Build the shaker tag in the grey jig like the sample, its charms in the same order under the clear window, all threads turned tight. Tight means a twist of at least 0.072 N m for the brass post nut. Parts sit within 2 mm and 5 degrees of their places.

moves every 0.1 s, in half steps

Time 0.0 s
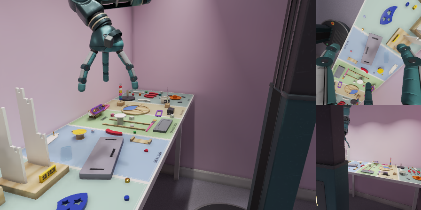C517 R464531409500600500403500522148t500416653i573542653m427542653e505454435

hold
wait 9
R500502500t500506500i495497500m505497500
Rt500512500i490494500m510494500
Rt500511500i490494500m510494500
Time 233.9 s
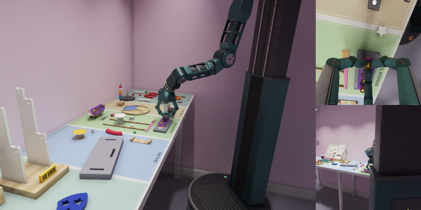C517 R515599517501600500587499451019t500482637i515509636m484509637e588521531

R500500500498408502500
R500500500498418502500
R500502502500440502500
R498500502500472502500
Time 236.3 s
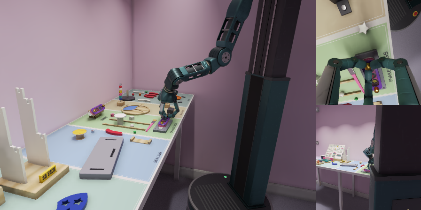C517 R515599517500600500537500407011t500486636i512507636m489507636e578518526

R500502500500612498500
R500500500500612498500
R502500500500612498500
R502500500500612500500
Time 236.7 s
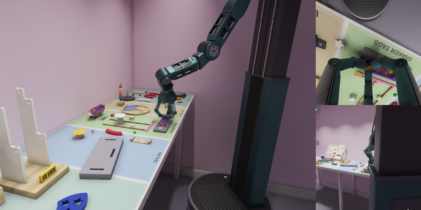C517 R515599517500600500465500406011t500486636i511507636m488507636e562510522

R502500500500612500500
R502500500500612500500
R502500500498612498500
R502500500498612500500
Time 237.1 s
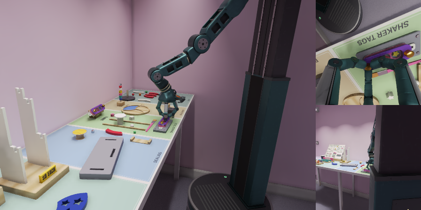C517 R515599517499600500404499472011t500486636i512507636m488507636e551503524

R502500500500612500500
R502500500500612500500i497497498m503497498
R500500498498612500500
R500500498498612500500
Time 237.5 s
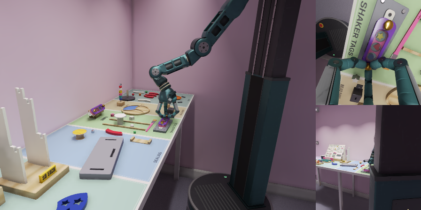C517 R515599517500600501414500552011t500486636i512507636m488507636e557509532

R500502500500612502500i497497498m503497497
R500500500500612502500
R502500498500612502500i497497498m503497497
R502500498500612502500i497497498m503497498
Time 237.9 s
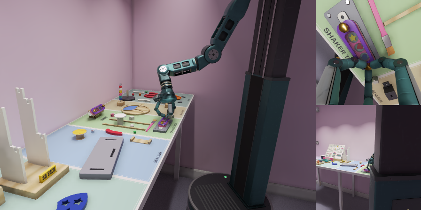C517 R515599517500600501480499598011t500486636i512507636m488507636e573517536

R502500498500612502500
R500500500500612502500
R500502500500612502500
R500502500502604502500
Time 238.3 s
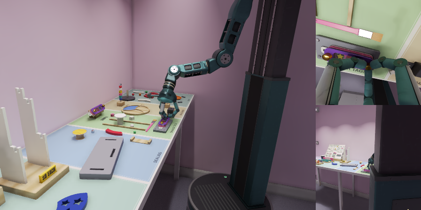C517 R515599517501600500559499581011t500486636i512507636m488507636e587521536

R502500498502590502500
R502500498502578502500
R500500500502554502500i497497498m503497498
Rt500502499i496496497m503497498
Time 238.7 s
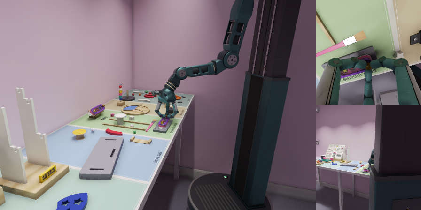C517 R515599517501600499593499537011t500486636i512507636m488507636e593522535

Ri496496497m503497498
R500500500502500500500i496496497m503497498
Ri497496497m503497498
Ri497496497m503497498
